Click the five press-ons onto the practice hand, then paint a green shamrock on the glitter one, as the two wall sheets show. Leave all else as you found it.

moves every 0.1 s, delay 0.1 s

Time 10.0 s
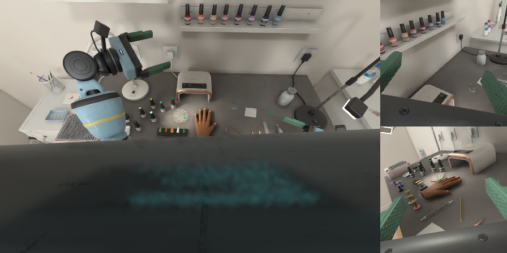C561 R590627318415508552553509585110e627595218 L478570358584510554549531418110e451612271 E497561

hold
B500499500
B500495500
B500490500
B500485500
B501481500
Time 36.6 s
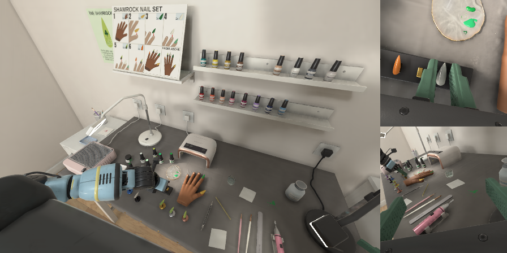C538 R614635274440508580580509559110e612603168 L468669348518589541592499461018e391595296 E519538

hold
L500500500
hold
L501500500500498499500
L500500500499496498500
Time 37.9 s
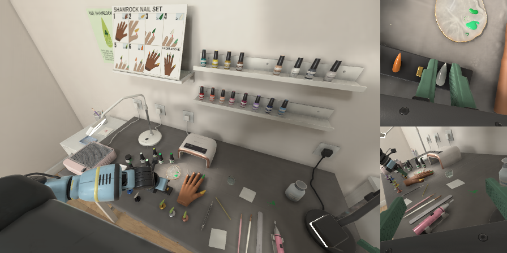C538 R615635274440508580580509559110e612603168 L467669348518589542594497465018e390595296 E519538

hold
L500500500500501500500
hold
hold
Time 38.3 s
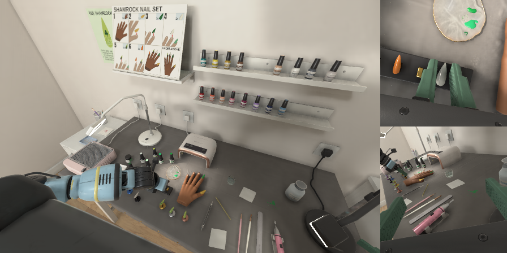C538 R614635274440508580580509559110e612603168 L468669348519589542593498462018e390595296 E519538

L500500499500500500492
hold
hold
hold
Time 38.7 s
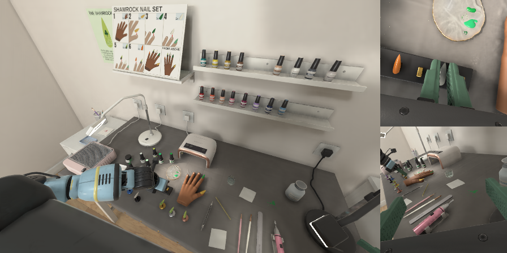C538 R614635274440508580580509559110e612603168 L467669348519589542593498462011e390595296 E519538

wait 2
L504493502500500500497
L511486503
L524484507500501500500
L535488510
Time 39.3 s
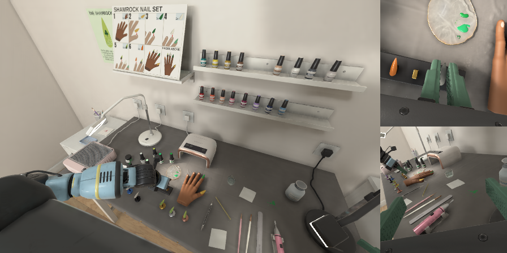C538 R615635274440508580580509559110e612603168 L471665349519589542593498462010e391594297 E519538

L543494512500502500500
L546498513500502500500
L547500514500502500500
L547501514500503500500
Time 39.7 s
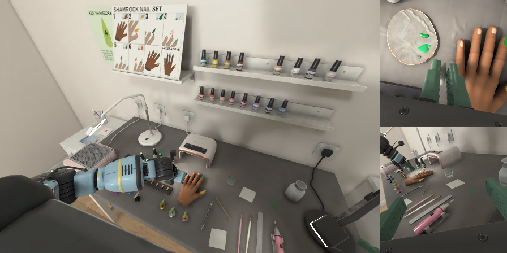C538 R614635274440508580580509559110e612603168 L492663355520589541591498459010e410600306 E519538

L543503512
L538503510500502500500
L528503508
L518502506
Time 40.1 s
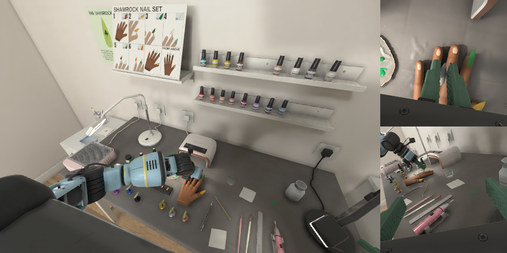C538 R614635274440508580580509559110e612603168 L507664360521589540590498457010e423602309 E519538

L508501503
hold
hold
L505505507500500499500
